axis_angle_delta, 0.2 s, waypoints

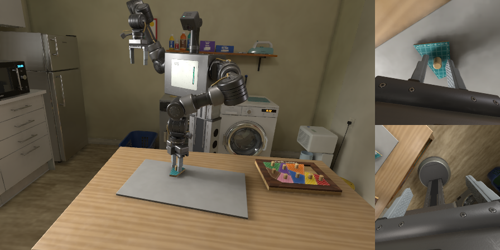R 360 -140 473, 0 0 -100, 0 -100 0, 110. L 480 292 35, 0 0 -100, 19 98 0, 36. Base. Camera 1127 900 543, -72 -62 -32, -66 75 5

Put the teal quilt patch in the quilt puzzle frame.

left position: 0.0 0.0 0.0; gripper: 0.0
base: 0.0 0.0 0.0
